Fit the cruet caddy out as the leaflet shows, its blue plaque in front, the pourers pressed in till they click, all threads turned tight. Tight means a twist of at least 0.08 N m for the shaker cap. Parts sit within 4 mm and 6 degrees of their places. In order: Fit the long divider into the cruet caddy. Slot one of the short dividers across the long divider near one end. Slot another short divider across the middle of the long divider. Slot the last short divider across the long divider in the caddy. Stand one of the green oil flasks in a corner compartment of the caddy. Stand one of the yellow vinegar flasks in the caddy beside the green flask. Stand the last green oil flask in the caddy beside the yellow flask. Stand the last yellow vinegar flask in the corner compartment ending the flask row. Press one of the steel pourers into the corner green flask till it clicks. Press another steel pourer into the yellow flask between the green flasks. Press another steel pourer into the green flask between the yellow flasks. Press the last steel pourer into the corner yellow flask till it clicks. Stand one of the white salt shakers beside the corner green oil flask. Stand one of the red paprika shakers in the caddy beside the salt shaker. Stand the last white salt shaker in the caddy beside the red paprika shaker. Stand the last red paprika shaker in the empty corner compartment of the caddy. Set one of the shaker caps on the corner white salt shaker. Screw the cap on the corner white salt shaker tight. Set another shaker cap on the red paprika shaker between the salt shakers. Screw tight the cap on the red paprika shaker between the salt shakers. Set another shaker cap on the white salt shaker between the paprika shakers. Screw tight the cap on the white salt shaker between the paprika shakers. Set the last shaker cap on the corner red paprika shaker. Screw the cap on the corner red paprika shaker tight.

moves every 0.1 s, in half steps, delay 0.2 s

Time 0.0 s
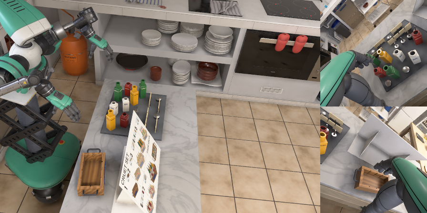C541 R415739503500600500598500479096t515488623i521606624m504606625r487607622l472604602e314725492 L438733613500600499402500520096t515512623i521394624m504394625r487393622l472396602e408713699

hold
R498494500 L498494500
R498482501e495478503 L498482501e508506494
R496466501e488456505 L496466501e509502488
R496452501500500498500e486436507 L496452501499500498500e508492485
R496444499e486426509 L496444501e504480484
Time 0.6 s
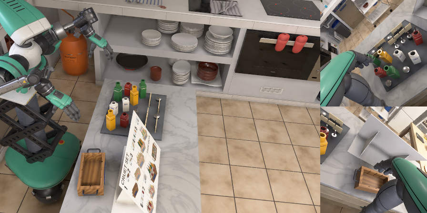C541 R414737503500600500598500479096t515488623i521606624m504606625r487607622l472604602e314723492 L438731613500600499402500520096t515512623i521394624m504394625r487393622l472396602e409714699

R498442500e487422509 L498442500e499474485
R500450500e490428508 L500452500e497470487
R500454498e490434506 L502454500e496470491
R500452498e492434506 L502452500e496468491
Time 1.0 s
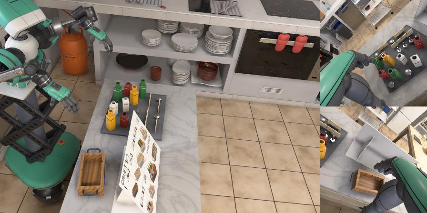C541 R414726503500600500598500480096t515488623i521606624m504606625r487607622l472604602e311709494 L437720613501600499402501520096t515512623i521394624m504394625r487393622l472396602e409710696

R500452500e492436506 L500454500e496466491
R500454500e494438507 L500454500e496468491
R500458500e495444505 L500458500e496470491
R500458498e497446503 L502458499e498472489
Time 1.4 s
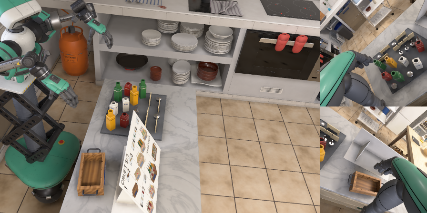C541 R414717503500600500598500480096t515488623i521606624m504606625r487607622l472604602e309695496 L437710613501600499402501520096t515512623i521394624m504394625r487393622l472396602e409704694

R502456499e497444503 L502458499e499472487
R500458498e497444503 L502458500e499476487
R500466500e498450501 L500466500501500502500e498480489
R500480500e500466500 L500482500e501494488
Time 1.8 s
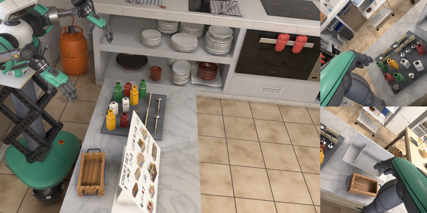C541 R414708503500600500598500480096t515488623i521606624m504606625r487607622l472604602e309684497 L438702613501600499402501520096t515512623i521394624m504394625r487393622l472396602e408698692

R502494500500502502500e502486499 Le503508488
Re502498500 L502502500500500500500
R502500500500500500500
R500496500
